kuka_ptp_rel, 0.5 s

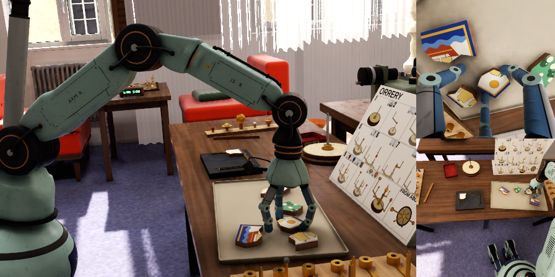R joints 28 38 72 3 63 -48, 502 -283 786, -8 -2 -100, 94 33 -8, 68, tips 0 -48 147, 34 18 148, -35 18 148. Torso joints 119. Base. Camera 81 -1173 1243, 27 93 -25, 95 -29 -6

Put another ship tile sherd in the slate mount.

PTP_REL {A1 -0.92, A2 -4.18, A3 -0.71, A4 -0.18, A5 4.84, A6 1.93}
GRIP(52.9)
